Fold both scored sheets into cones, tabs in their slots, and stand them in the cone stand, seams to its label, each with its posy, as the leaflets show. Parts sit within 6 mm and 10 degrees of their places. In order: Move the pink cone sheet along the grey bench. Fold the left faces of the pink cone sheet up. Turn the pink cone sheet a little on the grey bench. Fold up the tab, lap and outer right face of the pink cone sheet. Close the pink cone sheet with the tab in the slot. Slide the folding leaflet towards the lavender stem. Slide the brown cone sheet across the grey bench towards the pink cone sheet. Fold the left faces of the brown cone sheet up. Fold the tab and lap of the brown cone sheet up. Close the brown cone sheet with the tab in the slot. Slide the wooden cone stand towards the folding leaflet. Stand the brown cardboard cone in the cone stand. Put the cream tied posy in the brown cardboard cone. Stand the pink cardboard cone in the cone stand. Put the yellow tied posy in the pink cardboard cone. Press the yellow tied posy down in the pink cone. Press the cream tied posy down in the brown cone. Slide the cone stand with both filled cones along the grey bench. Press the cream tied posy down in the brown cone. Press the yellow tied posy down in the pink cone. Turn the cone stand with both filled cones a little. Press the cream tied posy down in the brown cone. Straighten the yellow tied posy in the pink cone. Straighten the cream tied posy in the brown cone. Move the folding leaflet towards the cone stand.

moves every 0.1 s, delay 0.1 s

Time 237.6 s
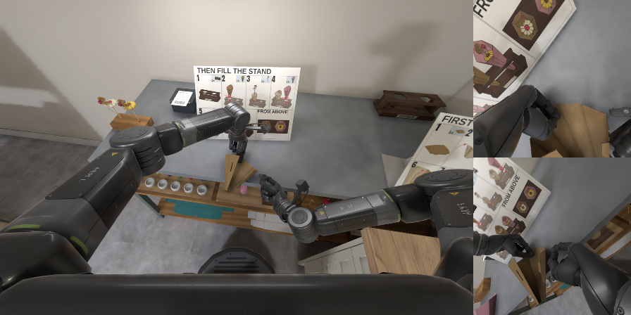C554 R516644324415523547551556565000t532578595i529610621m505540564r490537559l478538554e610584286 L503651357484584448475446419000t513462620i523455624m505454624r490460566l479461560e444579314 E500554

Lt499511501i503492503m499493503l500500499
Lt501497498i502496501m499498501r500500498l500499498
R499499501 Lt504478491i499504497m499505496r500500497l500500497
R499500501 Lt506464482i497511493m499511491r500500497l501500497
Lt505471485i497509495m499508494r500500497l501499497
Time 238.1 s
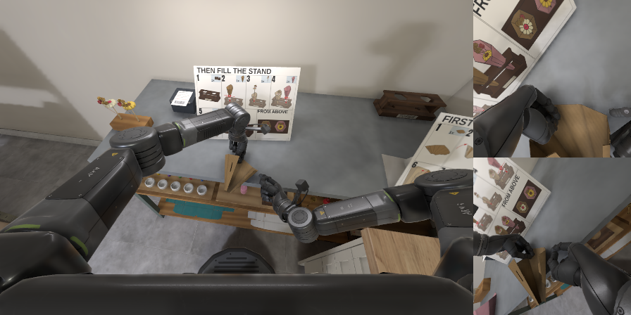C554 R516644325415523547551556565000t532578595i529610621m505540564r490537559l478538554e610584286 L503651356484584449475446419000t514461619i522457622m504458620r490460563l479461557e444580313 E500554

Lt503482492i499505498m500504498r500500497l501499497
L499505497t501490496i502503499m498500500r500500497
Lt500498499i503498501m498496502r500500497l500500498
R499497499499500499500 Lt499506501i503493503m498492504r500499497l500500498
R492487493498500495500 Lt499510502i503491504m500490505l500500498
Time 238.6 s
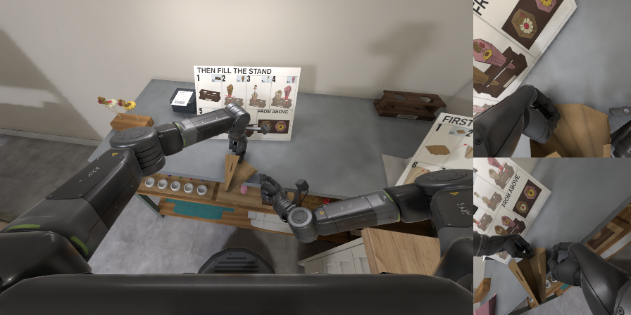C554 R516644325415524546551556565000t532578595i529610621m505540564r490537559l478538554e610584286 L503651357484584448476446419000t514462619i523457622m504457621r490459559l479460553e444580314 E500554

R486476486496501491500 Ll500499499
R481471482494501489500 Lr499499500l500499500
R482471484494500489500 Lt501495499i502494502m499495503r499500502l500500502
R482475496493497489500e480481527 Lt503477492i499503498m499503498
R482477509492494490500e479466531 Lt506464483i497510493m498510493r500499500l500500501
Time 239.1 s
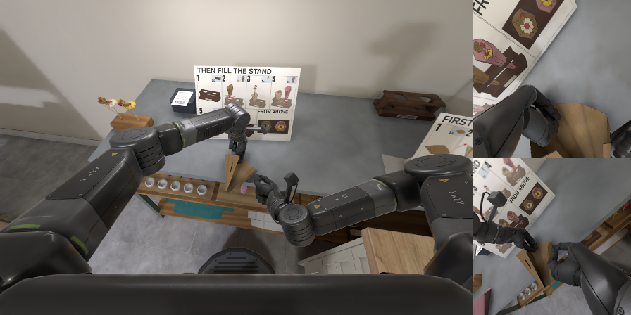C554 R509632318420542543560553560000t532578595i529610621m505540564r490537559l478538554e603579296 L503651357484584449476446419000t514465619i522457622m504458621r490459559l479460554e444580314 E500554

R481478516492492490500e478453533 Lt505470486i498509495m499508495r500499498l500499498
R480480517492491490500e475448530 Lt503481491i499505497m500504497r500499497
R476487517493493490500e465449530 Lt502489496i502503499m498500500l500499498
R472494518494496491500e455455527 Lt500497499i504498501m498496502r500499498l500499498
R469498519495497490500e448456524 Lt499506501i502492503m498492504r500499498l500499498
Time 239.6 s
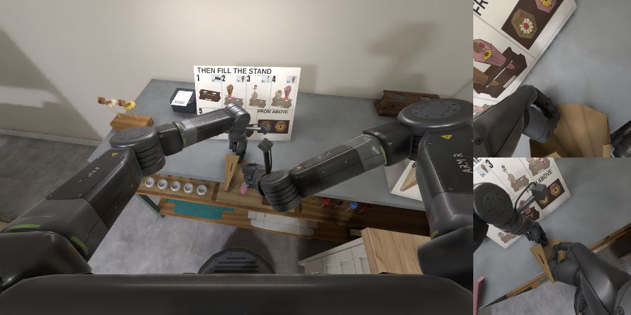C554 R498626326424559527561551561000t532578595i529610621m505540564r490537559l478538554e587555311 L503651356484584448475446420000t514461619i523457622m504458621r490458556l478458551e444580313 E500554

R469498519496497491500e452464517 Lt499509502i503490504m499490505e500503499
R474502515497498494500 Lt499508502r500500501l501501501
R481505512 Li503491504r500501503l501501503
R491507508 Lt501495499i502495502m500494503r500501504l501502504
R499507505 Lt503477492i499503498m499502498r500501503
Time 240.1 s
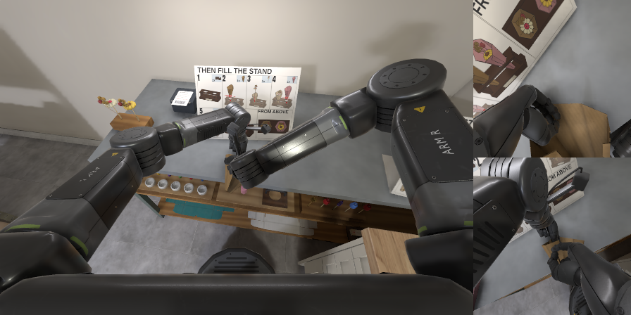C554 R488627334429567522564548560000t532578595i529610621m505540564r490537559l478538554e572547316 L503651356484584448475446420000t514469621i523456623m504457622r490458558l478459553e445580313 E500554

R504505502 Lt506464483i497510494m499509493r500500501l500500501
R507503501 Lt505470485i497509495m499507495r500499497l500499498
R507503499 Lt503480490i499505497m500504498r500499497
R507503498 Lt502488495i502502499m498499501l500499498
R507503499 Lt500496498i502497501m498495503r500499498l500499498
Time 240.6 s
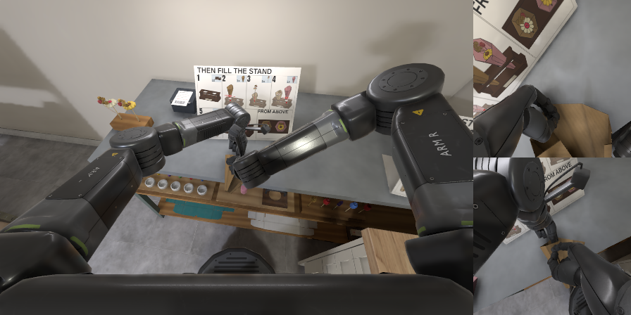C554 R490630334429566522564548560000t532578595i529610621m505540564r490537559l478538554e574549316 L503651356484584448475446419000t515461620i523456622m506458620r490457557l478459552e444580313 E500554

R507502499 Lt499505501i502493504m498491505r500499498
R502500499 Lt499509502i503491505m499490506
R497497499 Lr500500501l501501501
R495495499 Lr500501503l501501503
R495495499 Lt501494499i502494502m500495502r500502504l501501504
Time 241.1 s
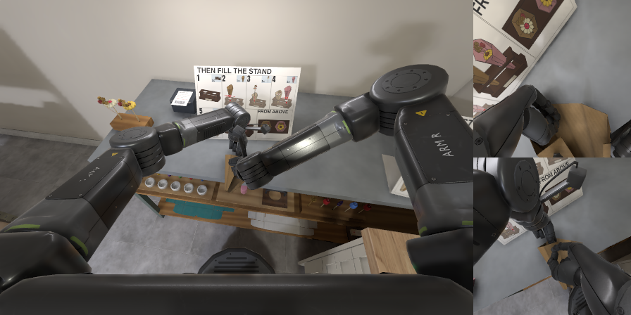C554 R491630334429566522564548560000t532578595i529610621m505540564r490537559l478538554e575548316 L503651357484584448476446419000t513470621i522457623m504456622r490457557l478459551e444580314 E500554

R496495498 Lt503477492i499502498m499503498
R496495498 Lt506464482i497509493m499510492r499500500l500500501
R498494497 Lt505469484i498508494m499507494r500499498l500499498
R500493495 Lt504479490i499504496m500504497r500499497
R509492490 Lt502488495i502502499m498499501l500499498
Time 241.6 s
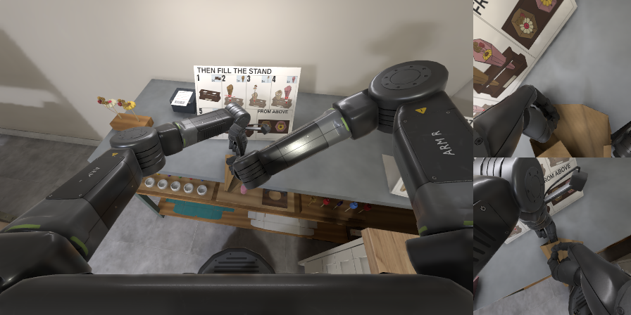C554 R490627333429566522564548560000t532578595i529610621m505540564r490537559l478538554e574547316 L503651356484584448476446419000t514462620i521456622m506458620r490458557l478458552e444580313 E500554

R518491485 Lt500496498i503498501m498495503r500499498l500499498
R526496481502501503500 Lt499505501i502492504m498491505r500499498
R529502480504502507500 Lt499509502i502490504m500490505r499499498
R530506478504503509500 Lr499500501l501501501
R529507479504504509500 Lr500501503l501502502
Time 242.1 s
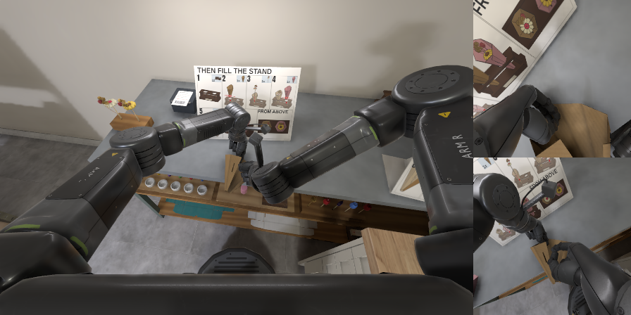C554 R502626324425560526561550561000t532578595i529610621m505540564r490537559l478538554e587550312 L503651357484584448476446419000t514469621i522456623m505457621r490457555l478458551e444580314 E500554

R523512482506505510500e530534483 Lt502486496i501499501m499498501r500502504l501502503
R516519485508507510500e524549481 Lt504469487i498507496m499506496
R513523486509509510500 Lt505464481i497511493m498510493r500499500l500499500
R512523488509509510500 Lt504475487i497506496m498505496r500499497l500499498
R511521499508505511500 Lt502484493i499502499m498500500
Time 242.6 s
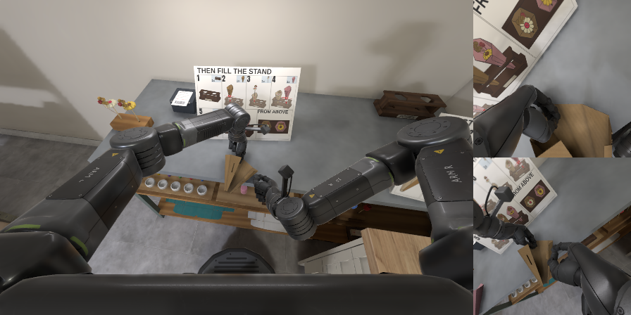C554 R511635317420542543560553560000t532578595i529610621m505540564r490537559l478538554e598571302 L503652356484584448476446419000t515462620i522456622m506459620r490458558l478459552e444580313 E500554

R510520511506502511500 Lt501492497i501499501m498496503r500499498l500499498
R511520519506500511500e519515480 Lt500501500i502495503m498493505r500499498l500499498
R510519519506500510500e519517478 Lt499509502i503491504m499489506r500499498
R507512512e513513483 Lr499500500l500501500
R503504505501500502500e506504493 Lr500501503l501501502
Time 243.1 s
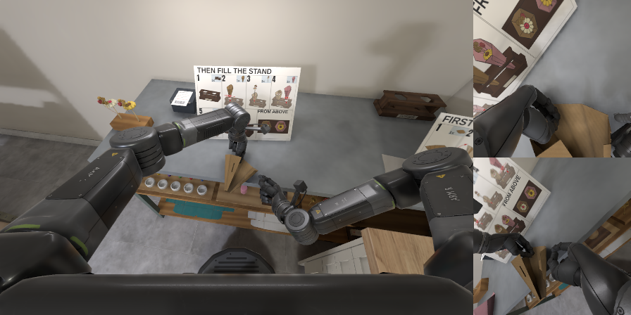C554 R516644324415524548552556565000t532578595i529610621m505540564r490537559l478538554e605580293 L503651357484584448476446419000t514468621i522456623m504457622r490457555l478458550e444580314 E500554

Lt501495499i502495502m500494503r500501504l501502504
R499499501 Lt503477492i499503498m499502498r500501504
Lt506464483i497510494m499509493r500500501l500500501
Lt505470485r500499498l500499498
Lt503480490i499505497m500504497
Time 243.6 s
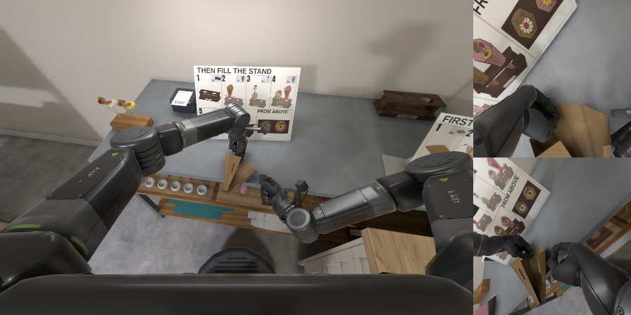C554 R516644324415524547552556565000t532578595i529610621m505540564r490537559l478538554e606579293 L503651356484584448476446419000t514461620i521456622m505458620r490458558l478459553e444580313 E500554

Lt502488495i502502499m498499501r500499498l500499498
R497500503 Lt500496498i502498501m498495503r500499498l500499498
R492502510 Lt499505501i502493504m498491505r500499498
R487503516 Lt499509502i503491505m499489506
R482502517 Lr500501501l501501501
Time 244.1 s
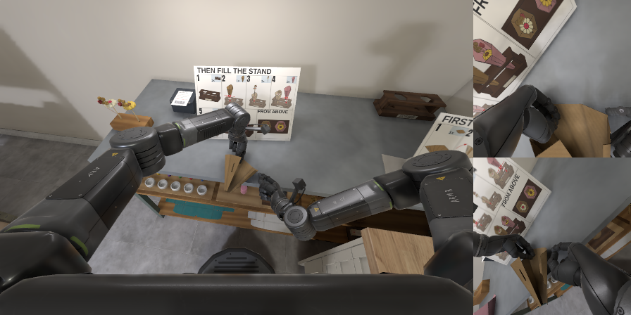C554 R514645328415524547552556565000t532578595i529610621m505540564r490537559l478538554e603580295 L503651357484584448476446419000t514466621i522457623m504457621r490456555l478458550e444580314 E500554

R481500515 Lr500502503l501501503
R482499512 Lt502489497i501496501m499497501r500502504l501501504
R485497509500499499500 Lt504472489i499504497m500506496
R487494506499499498500i500499500 Lt506463481i497510493m499510492r499500500l501500500
R487491504498498497500 Lt504472486i498506495m498506496r500499497l500499498
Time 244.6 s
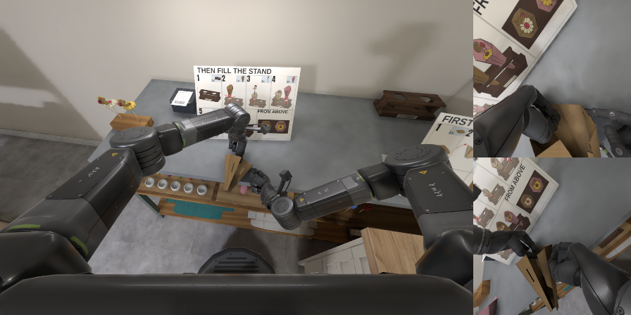C554 R507644333416525548553556564000t532578595i529613620m505540564r490537559l478538554e597580299 L502651357484584449476446419000t514463620i522459622m506458620r490459559l479459554e444580314 E500554

R488490503497497497500i500496501 Lt503481491i500502498m498502499
R491491503497496496500i500496502 Lt501490495i503500499m498498501l500500498
R492491503497496496500i500495502 Lt501498499i505496502m498494504r500499498l500499498
R493492502497497497500 Lt499508502i503491504m500490505r499499498
R493494502498497498500 Lt499508502i503490504m500490505r499499499
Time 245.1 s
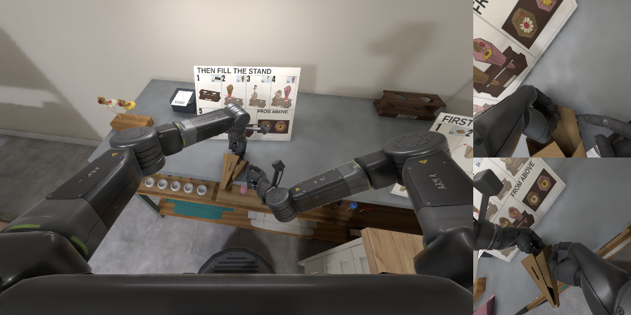C554 R504641334416533544555555563000t532578595i530611621m505540564r490537559l478538554e594574304 L502651357484584448476446419000t514464620i523456622m504457621r490457555l478457550e444580314 E500554

R495496501498497498500i499495502 Li503490504m500490505r500500502l501501502
R497498500499498499500 Lt499500500i502493503m499492504r500501504l501502503
Lt502481493i500501499m499500500r500501504l501502503
Lt505466484i497509495m498507495r500501502
Ri499499500 Lt505467483i497510494m498508494r500499498l500499499
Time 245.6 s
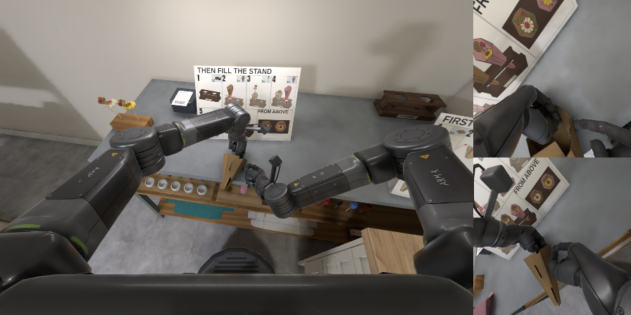C554 R503640334416535541554556563000t532578595i529608622m505540564r490537559l478538554e594572304 L503651357484584448476446419000t514463620i522457622m505459620r490458559l479459553e444580313 E500554

Lt503478490i499506497m499503498l500499498
Lt502486494i501503499m498499501
Lt501494497i501497501m498495503r500499498l500499498
Ri501500500 Lt500503501i501492504m498491505r500499498
R498499500500500500500 Lt500508502i503490505m499489506r500499498l500499498
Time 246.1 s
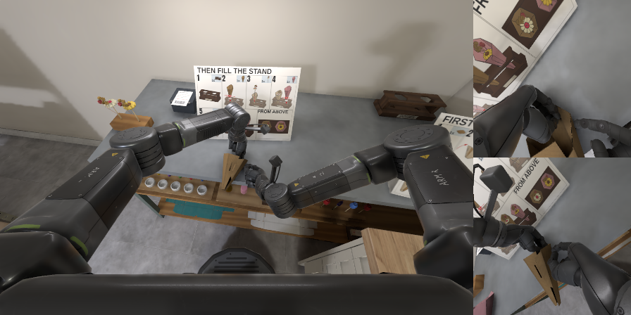C554 R503640334416535541554556563000t532578595i528609621m505540564r490537559l478538554e594572304 L503651357484584448475446419000t514464620i522457622m505458620r490456555l478458550e444580313 E500554

R495498500500502499500 Lt500507502m499489506r500501501l501501501
R492496499499503498500 Lr500502503l501502503
R492495499498501497500 Lt501493498i502494502m499494503r500502504l501502504
R494494500497499497500 Lt503475490i499502497m499502498
R496494500497498496500i500498501 Lt505463481i497509493m498509493l500500501
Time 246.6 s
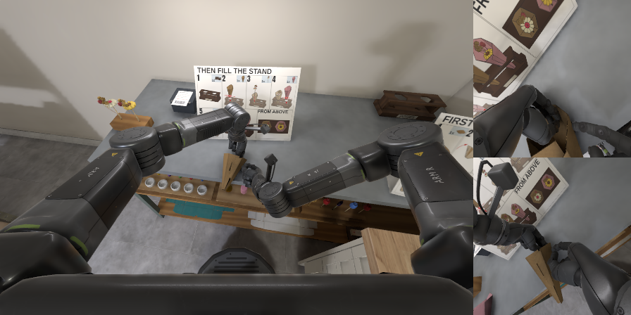C554 R500639334418540542558555560000t532578595i529611621m505540564r490537559l478538554e590571307 L503651357484584448476446419000t514465620i522458622m504458620r490458559l479460553e444580313 E500554

R497493499497498495500 Lt505470485i498507495m499506496r500499498l500499498
R497491499496497494500 Lt503481491i499504498m500501499
R496489499496497494500 Lt501489495i502502500m498498502r500499497l500499498
R496492500497498495500 Lt500497499i504497502m498494504r499499498l500499498
Lt500507502i503492504m500490506r499499498
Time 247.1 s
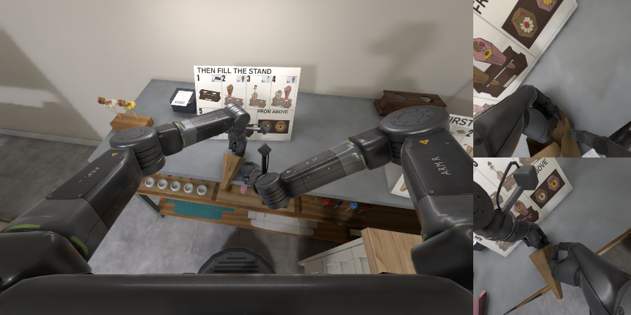C554 R499635334421549536560554559000t532578595i529609622m505540564r490537559l478538554e588563310 L503651357484584448476446420000t514462620i522457622m504458620r490457556l478458551e444580313 E500554

Lt499509502i503490505m500489506
Lr500500501l501501501
Lr500501503l501501503
Lt502484495i501498500m499499500r500502504l501501504
Lt505468486i498506495m499506495r500501502l501501502
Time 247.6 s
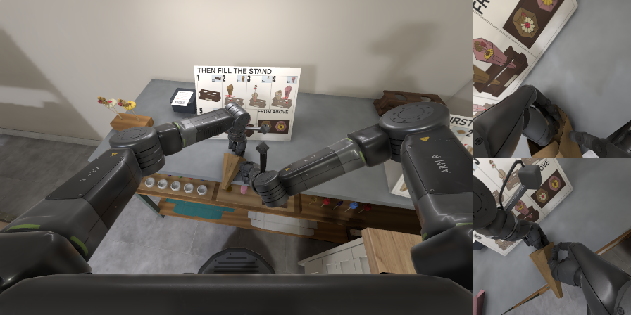C554 R499635334421550536561553559000t532578595i529609622m505540564r490537559l478538554e587563310 L503651357484584448476446419000t514468621i522457623m505457621r490458558l478459553e444580313 E500554

Lt506464481i497510493m498509493r500500499l500500499
R500499499 Lt504476488i498505497m498504497r500499497
Ri500501500 Lt502485494i500501500m498499501l500499498
R498497498499499499500 Lt501493497i501498501m498496503r500499498l500499498
R493494497497499495500 Lt499502500i502493503m498492505r500499498l500499498
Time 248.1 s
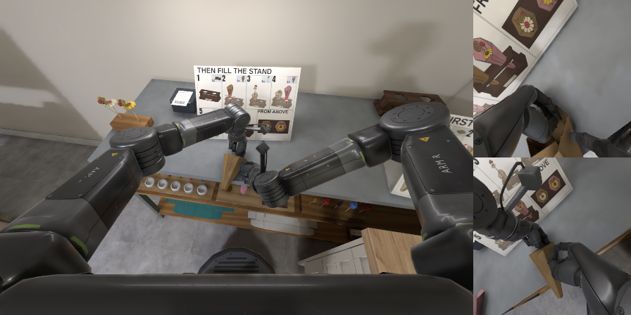C554 R499635334421550535561554559000t532578595i529610621m505540564r490537559l478538554e587562310 L503651357484584448476446419000t515462619i523457622m505459620r490457556l478458551e444580313 E500554

R490491497496499492500i501500500 Lt499509502i503490505m499489506r500499498l500499498
R490490498495498491500 Lr500500501l500500501
R491491500495497491500 Lr500501503l501501503
R492491500495497492500 Lt501494499i502494502m500494503r500501504l501502504
R493492500496497493500i500500499 Lt503476492i500502498m499502498r500501503
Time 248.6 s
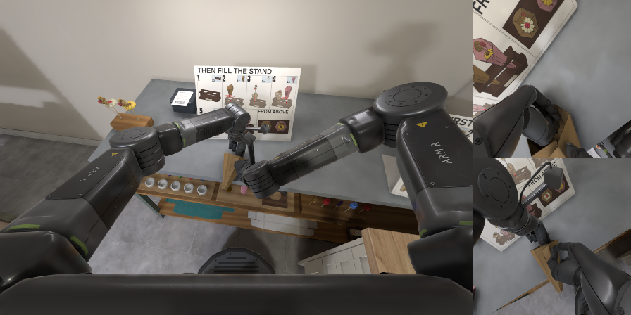C554 R495631333428564528566549557000t532578595i529611621m505540564r490537559l478538554e579553314 L503651357484584448476446419000t514469621i522457623m505457621r490458558l478459552e444580314 E500554

R495494500 Lt505463482i497509493m499509493r500500501l501500501
R497496500i500499500 Lt505469484i497508495m499507495r500499498l500499498
R498499500 Lt503480491i499504498m500503499
R499501500i500498501 Lt501489495i501502499m498499501r500499497
R500502501i500499501 Lt500497498i502497502m498495503l500499498
